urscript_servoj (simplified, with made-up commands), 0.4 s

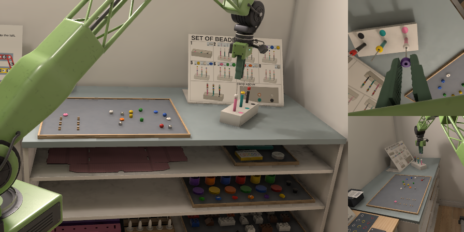R joints 20 45 73 0 63 68, 951 -326 171, 0 0 -100, -100 -2 0, 16. Torso joints 547. Base. Camera -543 -702 579, 86 36 -35, 41 -91 8
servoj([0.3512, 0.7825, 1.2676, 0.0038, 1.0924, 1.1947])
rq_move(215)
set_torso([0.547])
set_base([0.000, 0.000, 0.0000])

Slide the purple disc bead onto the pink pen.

servoj([0.3514, 0.7962, 1.2932, 0.0037, 1.0529, 1.1943])
rq_move(221)
set_base([0.000, 0.000, 0.0001])
